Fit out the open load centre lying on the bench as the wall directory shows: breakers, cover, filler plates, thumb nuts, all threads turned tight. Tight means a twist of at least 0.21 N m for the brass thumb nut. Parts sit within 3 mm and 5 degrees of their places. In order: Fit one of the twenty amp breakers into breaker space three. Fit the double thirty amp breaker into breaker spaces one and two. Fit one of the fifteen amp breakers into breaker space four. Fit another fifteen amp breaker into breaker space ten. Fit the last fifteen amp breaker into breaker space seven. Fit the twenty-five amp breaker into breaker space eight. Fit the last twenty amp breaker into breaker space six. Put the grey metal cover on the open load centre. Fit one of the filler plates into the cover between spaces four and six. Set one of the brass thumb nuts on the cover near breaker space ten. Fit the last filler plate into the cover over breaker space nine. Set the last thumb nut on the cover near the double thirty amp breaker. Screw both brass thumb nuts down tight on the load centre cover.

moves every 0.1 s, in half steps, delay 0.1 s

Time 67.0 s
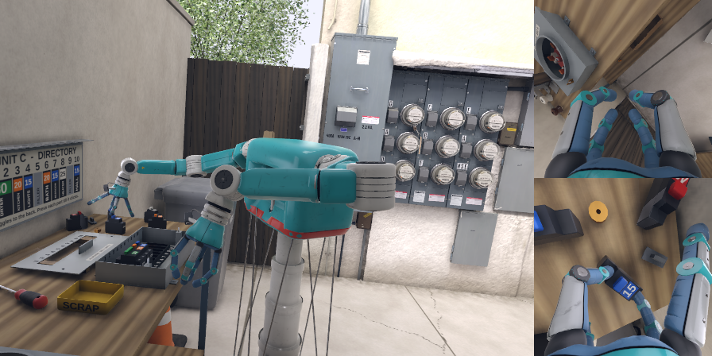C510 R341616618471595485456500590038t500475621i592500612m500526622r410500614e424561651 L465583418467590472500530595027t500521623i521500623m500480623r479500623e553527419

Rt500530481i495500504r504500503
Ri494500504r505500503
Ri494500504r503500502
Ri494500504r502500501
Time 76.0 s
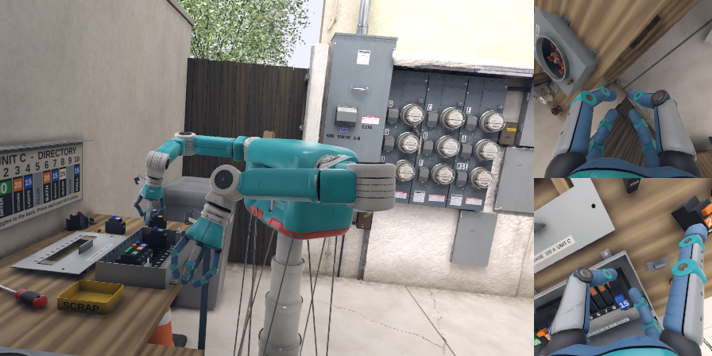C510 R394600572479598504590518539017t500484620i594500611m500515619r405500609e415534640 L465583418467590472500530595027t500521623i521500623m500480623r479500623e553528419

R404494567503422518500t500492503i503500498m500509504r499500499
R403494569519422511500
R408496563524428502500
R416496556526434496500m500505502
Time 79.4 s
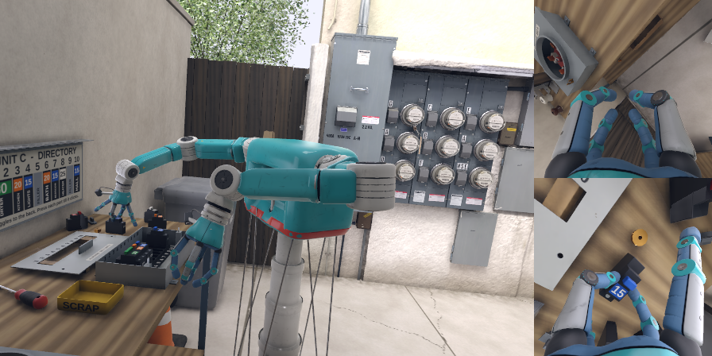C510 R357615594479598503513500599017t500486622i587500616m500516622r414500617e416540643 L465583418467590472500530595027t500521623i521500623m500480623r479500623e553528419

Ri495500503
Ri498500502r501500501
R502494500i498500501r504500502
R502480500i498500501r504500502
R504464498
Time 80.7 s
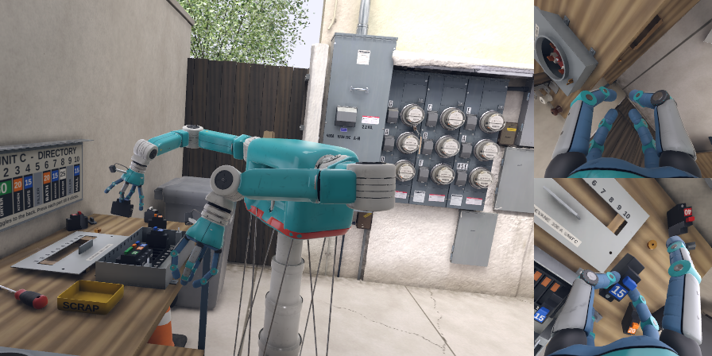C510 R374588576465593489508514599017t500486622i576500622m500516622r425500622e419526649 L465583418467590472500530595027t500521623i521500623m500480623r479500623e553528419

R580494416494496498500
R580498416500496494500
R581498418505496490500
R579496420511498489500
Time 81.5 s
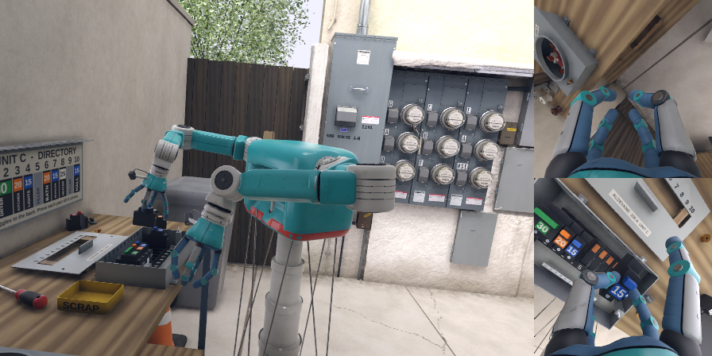C510 R406588544475597498505504600017t500486622i576500622m500516622r425500622e413527616 L465583418467590472500530595027t500521623i521500623m500480623r479500623e553527419

R519522487506500498500
R508518495
R502510500500500500500
hold
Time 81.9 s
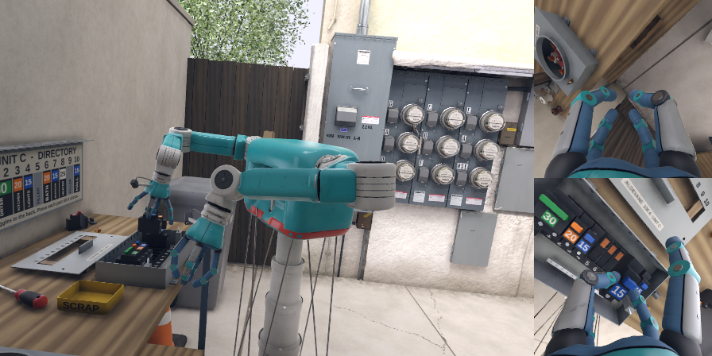C510 R410592541477597502505499600017t500486622i576500622m500516622r425500622e413529612 L465583418467590472500530595027t500521623i521500623m500480623r479500623e553527419

hold
hold
hold
R500512502502500498500
R500532502
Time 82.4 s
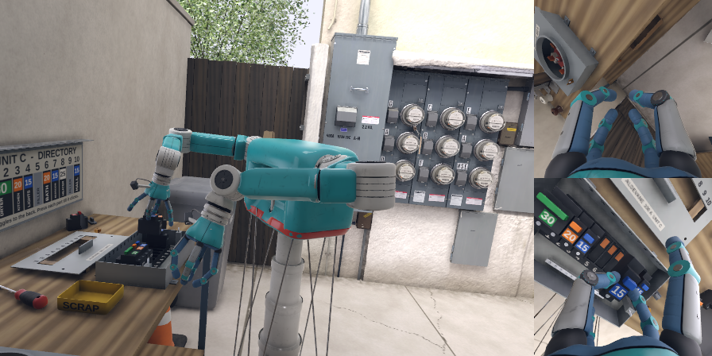C510 R409594542477597502506499600017t500486622i576500622m500516622r425500622e413530612 L465583418467590472500530595027t500521623i521500623m500480623r479500623e553527419

R502550502502498498500
R502560502
R500554502
R502540500
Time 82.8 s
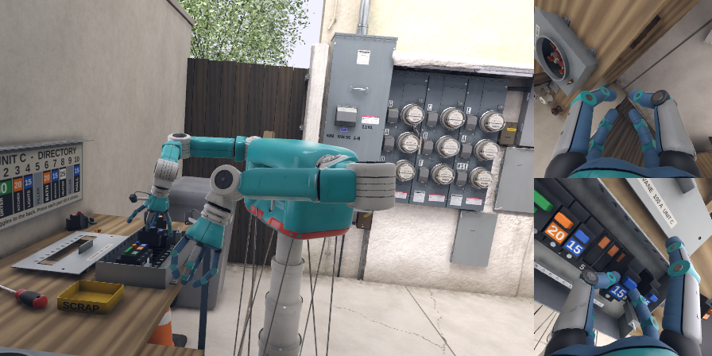C510 R409606542479598503505498600017t500486622i576500622m500516622r425500622e414537611 L465583418467590472500530595027t500521623i521500623m500480623r479500623e553527419

R502532500
R500530502
R500530502
R502530502
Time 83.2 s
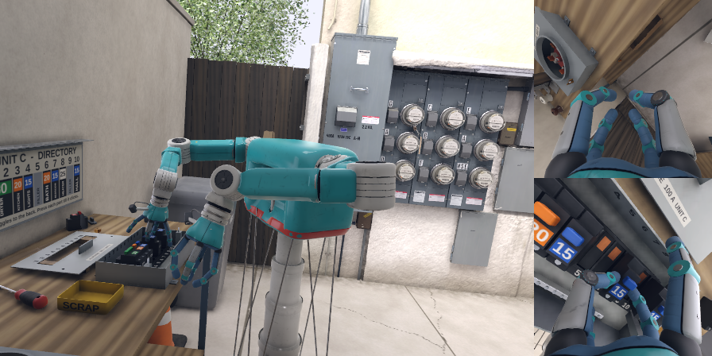C510 R409612541478598503505498600017t500486621i576500622m500516622r425500622e414541610 L465583418467590472500530595027t500521623i521500623m500480623r479500623e553527419

R504532502
R502534504
hold
R502532504m500458465
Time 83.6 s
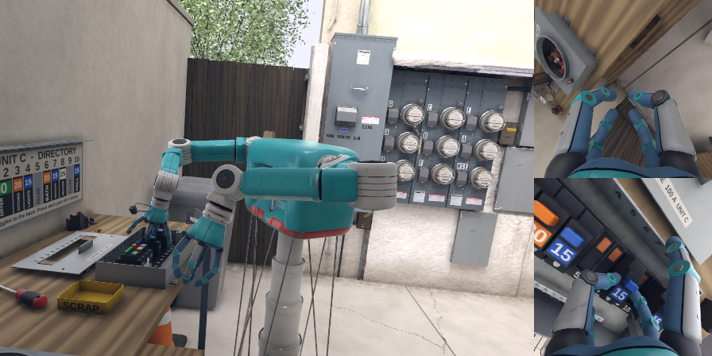C510 R409613541477597502505499600017t500487620i576500622m500518621r425500622e414541610 L466583418467590472500530595027t500521623i521500623m500480623r479500623e553527419

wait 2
R502522504
R502512504
R502502504
R502492504
R502490502
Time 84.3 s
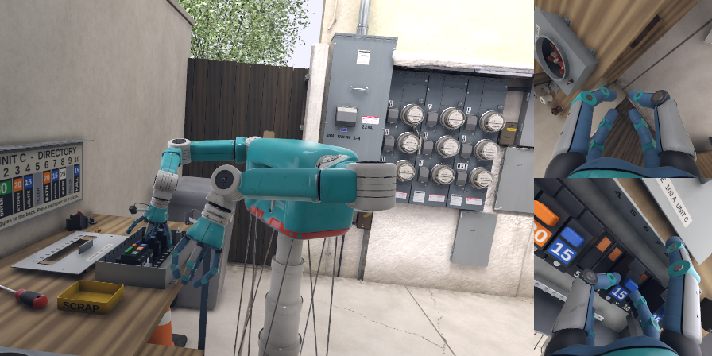C510 R409612541478598503505498600017t500487620i576500622m500517621r425500622e414541610 L465583418467590472500530595027t500521623i521500623m500480623r479500623e553527419

R502490502
R502490502
hold
Rt500529478m500459463
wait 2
R502494500
R502496500t500523484m500466475
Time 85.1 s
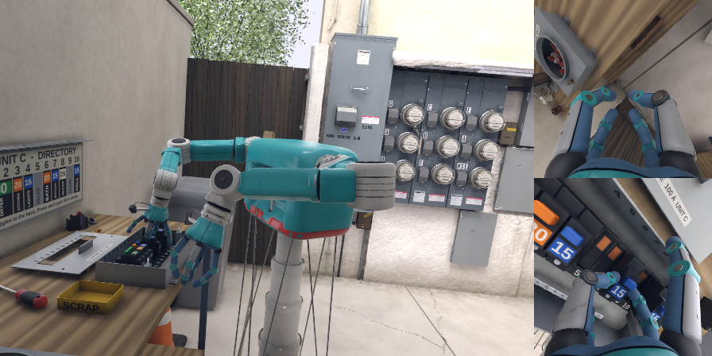C510 R409612542479598503505498600017t500486621i576500622m500516622r425500622e414540610 L465583418467590472500530595027t500521623i521500623m500480623r479500623e553527419

Rt500509496m500486494
Rt500499500m500501500
Rt500498500m500502500
Rt500497499m500502499
Rm500502499
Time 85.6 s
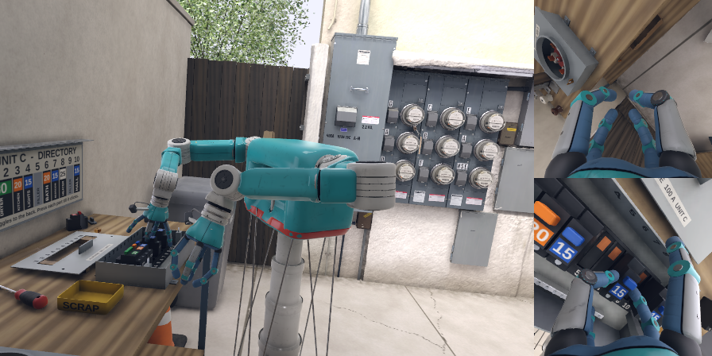C510 R409612542478598503505498600023t500483622i576500622m500520623r425500622e414540610 L465583418467590472500530595027t500521623i521500623m500480623r479500623e553527419

Rt500498500
R502500502t500499500
R502498502t500498501i508500496m500501500r492500496
R502488502t500497501i512500493r488500494
R502476502i512500493m500501501r488500493
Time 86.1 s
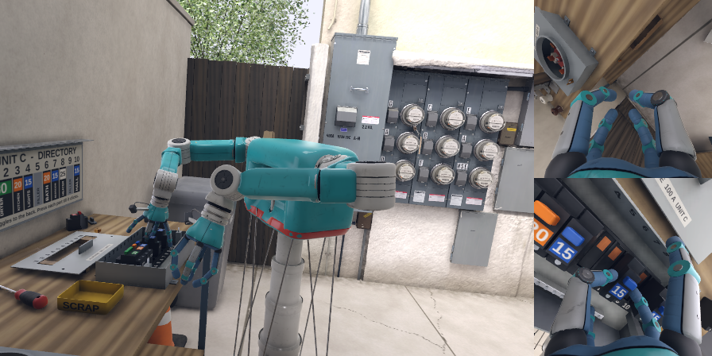C510 R409612542478598503505498600027t500480622i579500620m500521622r421500620e414540610 L465583418467590472500530595027t500521623i521500623m500480623r479500623e553527419

R502470500t500498501i511500492m500501501r490500493
R502470500i510500493
R500478500t500499501r494500496
R500488502i505500496
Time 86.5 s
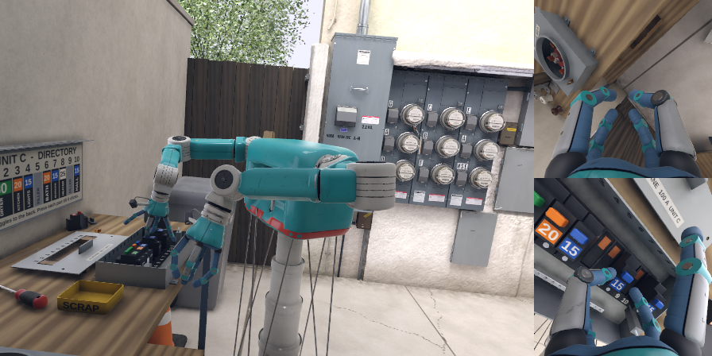C510 R409606542478598503505498600031t500478623i593500611m500522623r412500616e414537611 L465583418467590472500530595027t500521623i521500623m500480623r479500623e553527419

hold
Rr495500495
Rr495500496
hold
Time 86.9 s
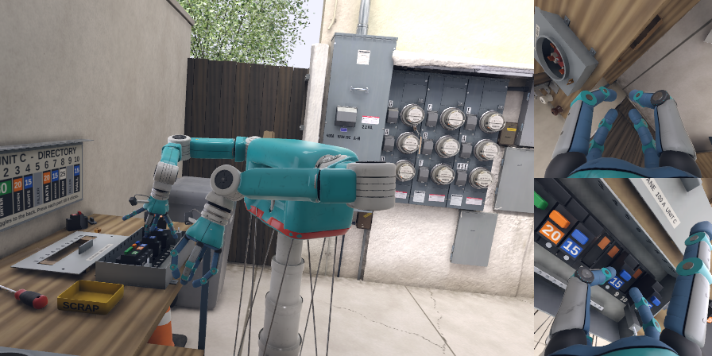C510 R409605542478598503505498600031t500478623i596500609m500522623r407500611e414537611 L465583418467590472500530595027t500521623i521500623m500480623r479500623e553527419

R502494500t500496500m500504500
R502480504t500488500m500512500
R499466512498496502500
R493470537494486502500
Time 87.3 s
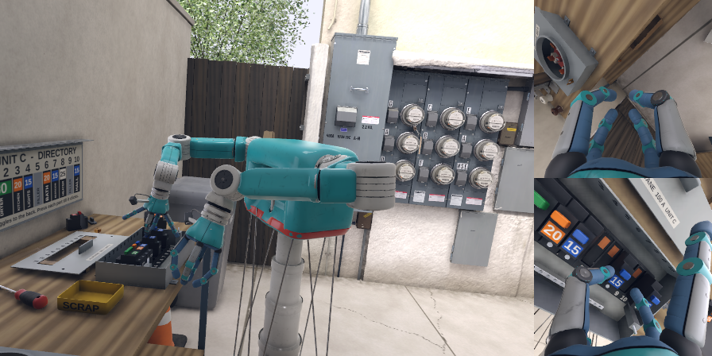C510 R409603542478598503504498600045t500470623i596500609m500529623r403500608e413535613 L465583418467590472500530595027t500521623i521500623m500480623r479500623e553527419

R482482565492476505500
R474490594493466509500
R472494612493460511500
R470496620499458514500e531472634
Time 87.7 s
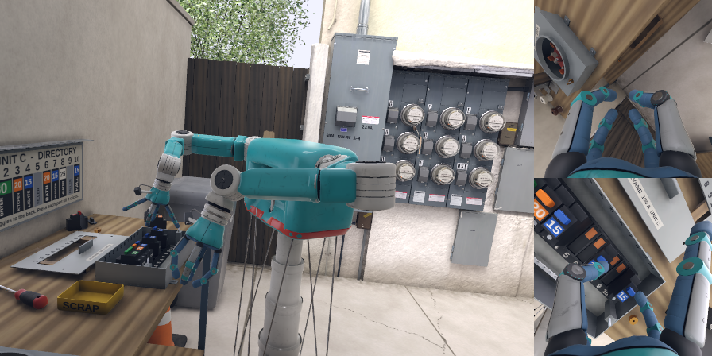C510 R404600558474596492484504599055t500466623i596500609m500534623r403500608e415531637 L465583418467590472500530595027t500521623i521500623m500480623r479500623e553527419

R469496624507458516500
R468496622515458513500
R468498622523460510500
R466498623528460504500
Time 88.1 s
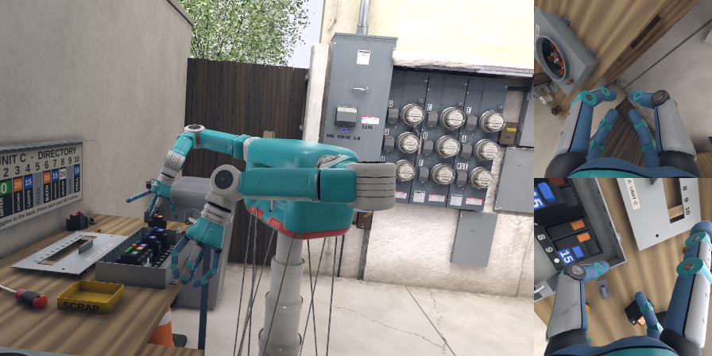C510 R398599581468594488457497590055t500466623i596500609m500534623r403500608e422526656 L465583418467590472500530595027t500521623i521500623m500480623r479500623e553527419

R466498623532460498500
R466496623535460488500
R466496619539462477500
R465496609538464465500e506486504
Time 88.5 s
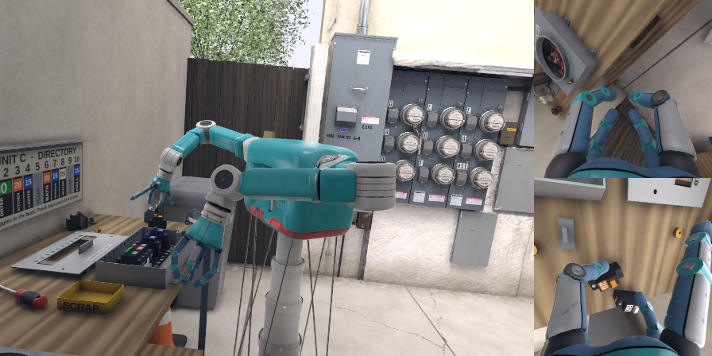C510 R389599611473596502429479568055t500466623i596500609m500534623r403500608e433520671 L465583418467590472500530595027t500521623i521500623m500480623r479500623e553527419

R471498596535468457500
R475496580529474456500
R481500566525480458500
R485512549518484467500
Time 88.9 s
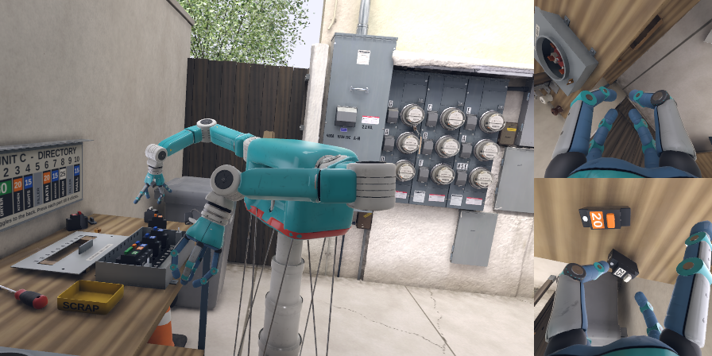C510 R384600629497598519413488548055t500466623i596500609m500534623r403500608e431520669 L465583418467590472500530595027t500521623i521500623m500480623r479500623e553527419

R490524533512488477500
R495526518507494487500
R499520508
R502512502
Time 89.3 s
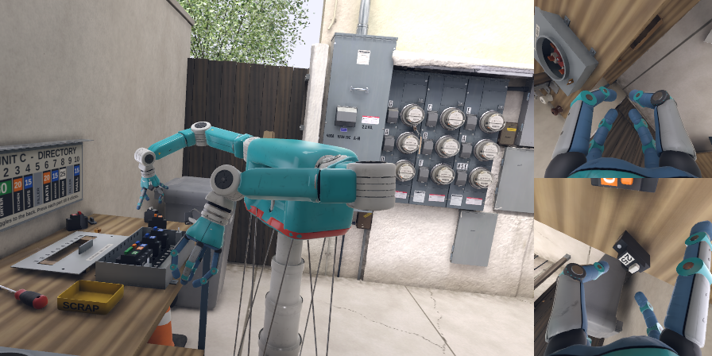C510 R381605637513595530408501539055t500466623i596500609m500534623r403500608e426525663 L465583418467590472500530595027t500521623i521500623m500480623r479500623e553527419

hold
hold
hold
R497510492500498500500
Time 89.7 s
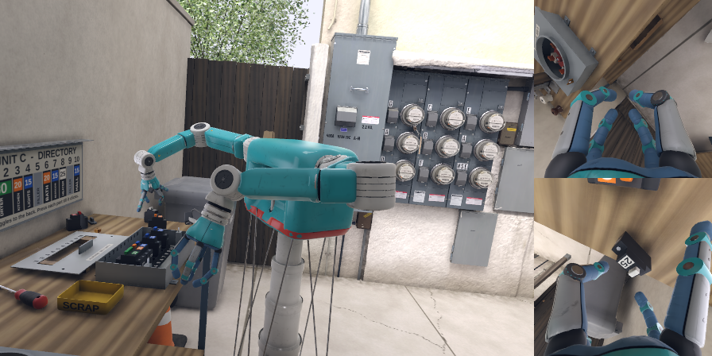C510 R382606637513595530408500539055t500466623i596500609m500534623r403500608e426525663 L465583418467590472500530595027t500521623i521500623m500480623r479500623e553527419

R497526486500496500500
R499538490
R500538496
R500528500
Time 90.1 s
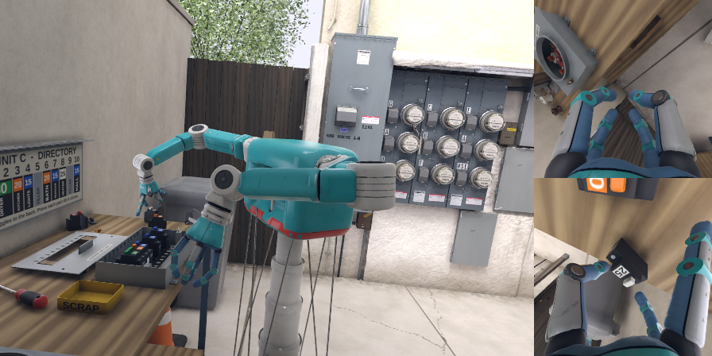C510 R381612635513595530407501538055t500466623i596500609m500534623r403500608e424529661 L465583418467590472500530595027t500521623i521500623m500480623r479500623e553527419

R500516500
hold
hold
R502500502t500504500m500495500
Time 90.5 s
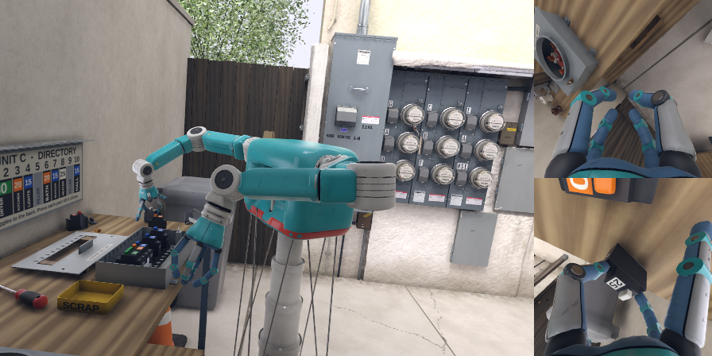C510 R381616635513595530407501538055t500466623i596500609m500534623r403500608e424530660 L465583418467590472500530595027t500521623i521500623m500480623r479500623e553527419

Rt500512500m500488500
Rt500514496i499500501m500480493r502500501
Rt500527487i496500503m500464480r504500503
Rt500531480i494500505m500457467r505500504
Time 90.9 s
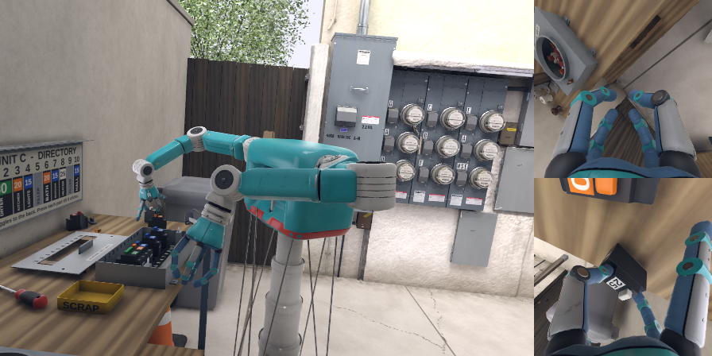C510 R381616635513595530407501538040t500473623i596500609m500527623r405500609e424530660 L465583418467590472500530595027t500521623i521500623m500480623r479500623e553527419

Rm500459469r505500504
Rt500531481i495500504m500457468r505500504
Ri495500504r505500504
Ri494500504r506500504
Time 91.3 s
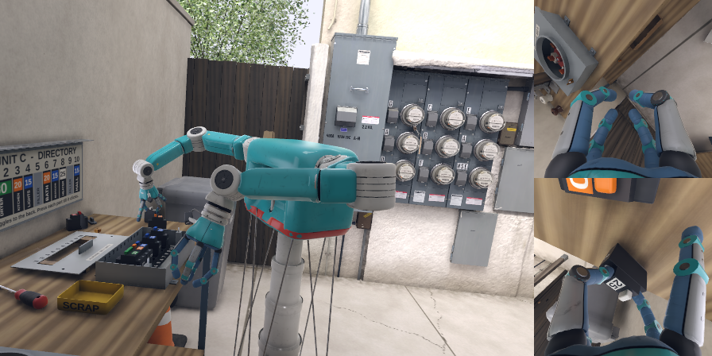C510 R381616635513595530407501538038t500475621i590500614m500526622r411500614e424530660 L465583418467590472500530595027t500521623i521500623m500480623r479500623e553527419

R500494500i494500504r506500504
R502480498500500502500i496500502r506500504
R504462496498498504500i496500502r506500503
R511444481493496511500i496500502r505500503
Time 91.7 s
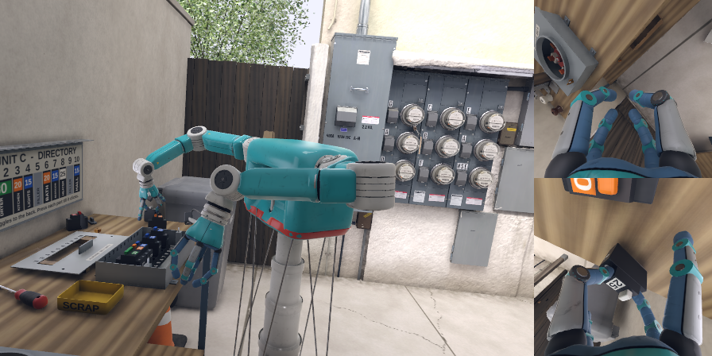C510 R381612634511595529407499537038t500475621i583500619m500526622r418500619e425528661 L465583418467590472500530595027t500521623i521500623m500480623r479500623e553527419

R515432463487494519500i495500502r504500502
R522420444482490529500i495500502r504500502
R527414430478488534500
R532422416474486536500i497500501e530462526
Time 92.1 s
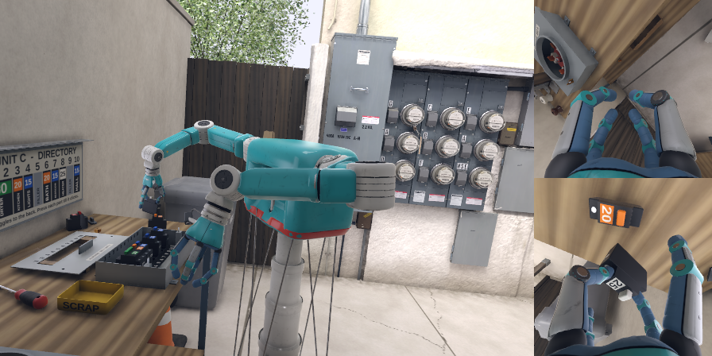C510 R385596623490598517406485532038t500475621i577500621m500526622r423500621e431520669 L465583418467590472500530595027t500521623i521500623m500480623r479500623e553527419

R537440403474486534500e517472511
R539464391476484526500
R540486383481484515500
R540496381486484507500
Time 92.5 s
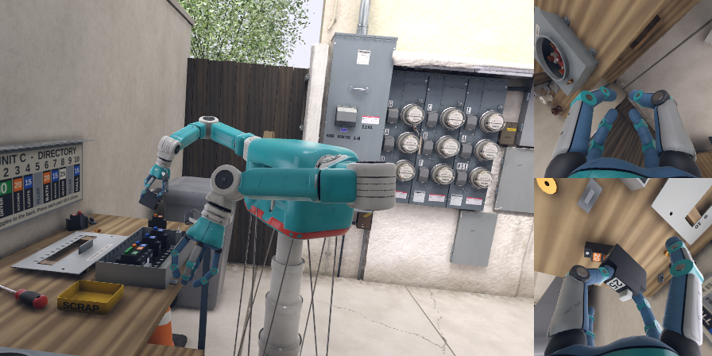C510 R393588599471596498407472525038t500475621i575500621m500526622r424500622e431517667 L465583418467590472500530595027t500521623i521500623m500480623r479500623e553527419

R540498381494486500500
R540498379501488492500e443506400
R538496379511488485500
R534496383525490478500
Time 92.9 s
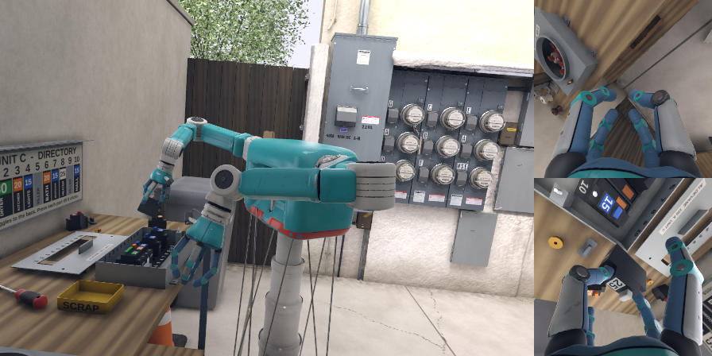C510 R400588577474596495405475517038t500475621i575500621m500526622r424500622e422518653 L465583418467590472500530595027t500521623i521500623m500480623r479500623e553527419

R532498389534492476500
R530496406538496475500
R527498424539496477500
R520506444531496482500
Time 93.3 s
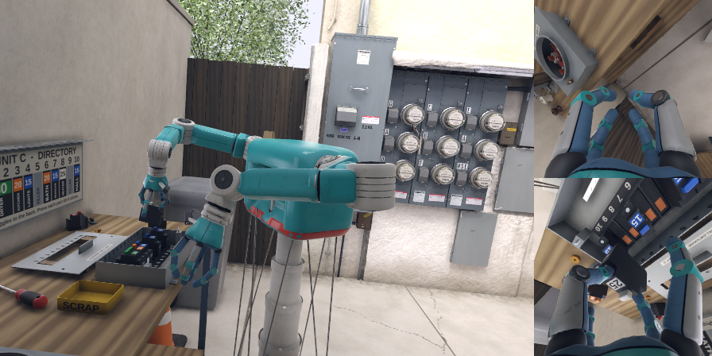C510 R408588553493597523401492506038t500475621i575500621m500526622r424500622e414521613 L465583418467590472500530595027t500521623i521500623m500480623r479500623e553527419

R515514461523498488500
R509518479512500493500
R503518492504500498500
R500512500
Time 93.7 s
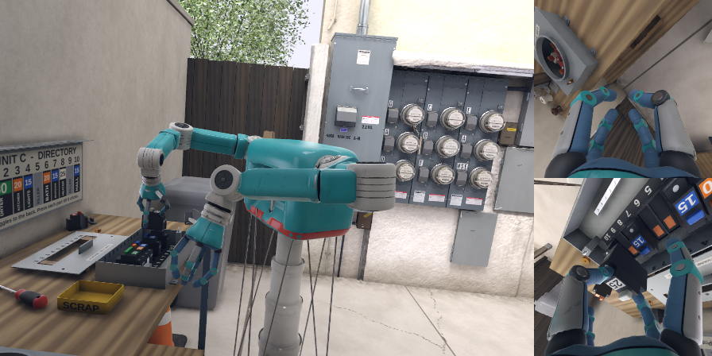C510 R410592548499594534400498505038t500475621i575500621m500526622r424500622e416525601 L465583418467590472500530595027t500521623i521500623m500480623r479500623e553527419

hold
hold
hold
hold
R502508502500498498500
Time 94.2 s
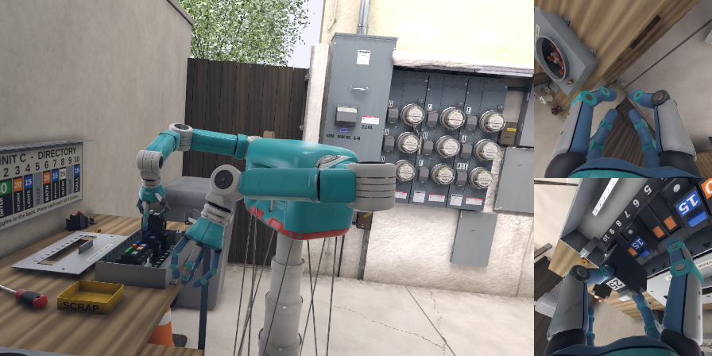C510 R410593548499594534400497505038t500475621i575500621m500526622r424500622e416525601 L465583418467590472500530595027t500521623i521500623m500480623r479500623e553527419

R500522500498498496500
R500540500
R500550502
R502550502
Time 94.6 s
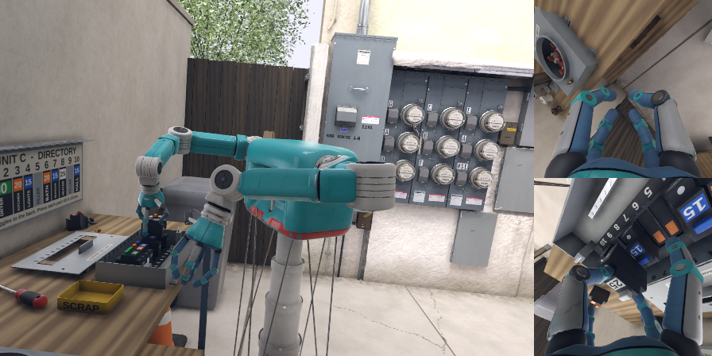C510 R410602548501594533400500504038t500475621i575500621m500526622r424500622e416530600 L465583418467590472500530595027t500521623i521500623m500480623r479500623e553527419

R502544502
R502536500
R500528500
R500526500
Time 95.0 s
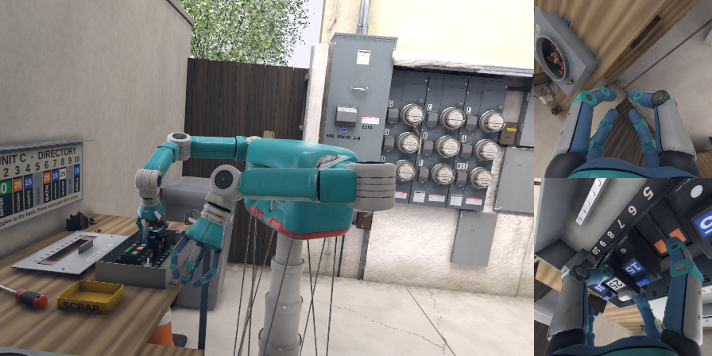C510 R410611548501594533400499504038t500475621i575500621m500526622r424500622e416536599 L465583418467590472500530595027t500521623i521500623m500480623r479500623e553527419

R502528502
R502526502
R500536504
R500540504
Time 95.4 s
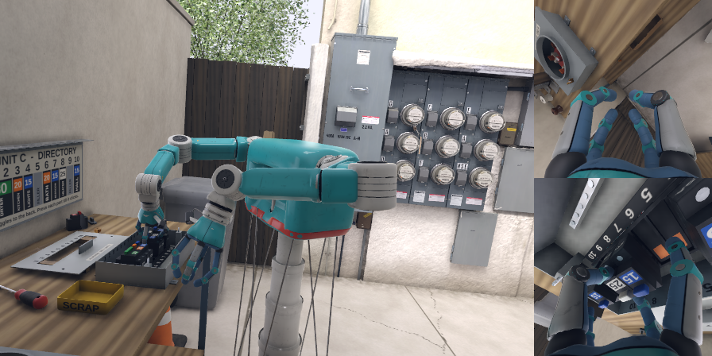C510 R410613548500594533400499504038t500476621i575500621m500527622r424500622e416537598 L466583418467590472500530595027t500521623i521500623m500480623r479500623e553527419

R500542502
hold
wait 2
R500530502
R500518502
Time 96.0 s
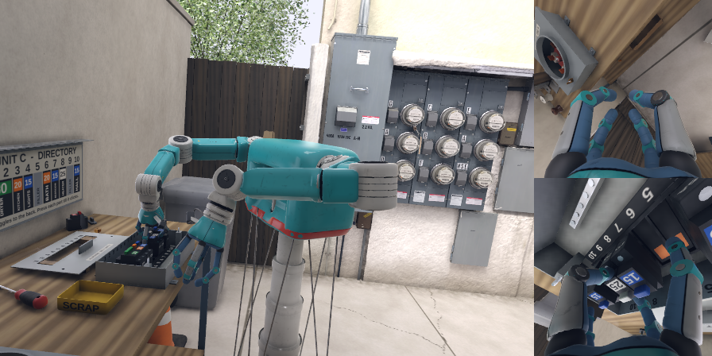C510 R410613548500594533400499504038t500476620i575500621m500527622r424500622e416538598 L466583418467590472500530595027t500521623i521500623m500480623r479500623e553528419

R500504502
R500492502
R502488502
R502486500
